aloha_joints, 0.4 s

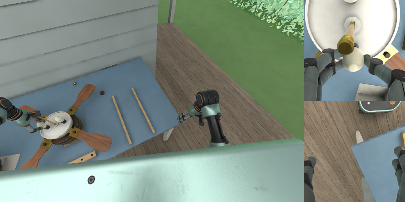R joints -9 10 119 10 -109 -85, 358 -269 246, 0 0 -100, 0 100 0, 126, tips 0 -75 146, 12 74 147, -12 74 147. L joints 12 50 59 49 -82 -12, 420 631 226, 0 0 -100, -98 -21 0, 25, tips 0 21 145, 12 -21 146, -12 -21 146. Torso joints 931. Base. Camera 120 -5 916, 50 -5 -87, -10 -99 0
[0.215, 0.877, 1.026, 0.861, -1.424, -0.203, 0.20, 0.000, 0.021, 0.145, 0.012, -0.021, 0.146, -0.012, -0.021, 0.146, -0.159, 0.170, 2.075, 0.178, -1.910, -1.484, 1.00, 0.000, -0.075, 0.146, 0.012, 0.074, 0.147, -0.012, 0.074, 0.147, 0.931, 0.000, 0.000, 0.000]

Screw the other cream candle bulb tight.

[0.210, 0.879, 1.030, 0.866, -1.423, -0.419, 0.08, 0.000, 0.008, 0.140, 0.012, -0.010, 0.143, -0.012, -0.009, 0.143, -0.160, 0.172, 2.076, 0.181, -1.909, -1.483, 1.00, 0.000, -0.075, 0.146, 0.012, 0.074, 0.147, -0.012, 0.074, 0.147, 0.931, 0.000, 0.000, 0.000]
